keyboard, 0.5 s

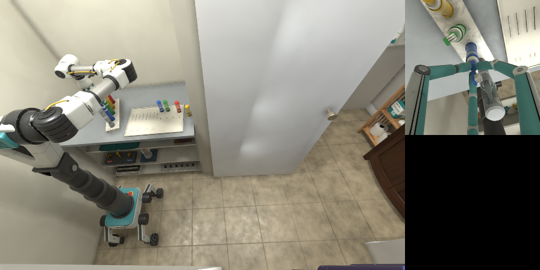R -771 796 896, 3 100 -3, 69 -4 -72, 8, tips 0 -9 198, 10 7 199, -8 6 199. Base. Camera 998, -8 81 59, 100 9 0

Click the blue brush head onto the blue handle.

> f9 s1
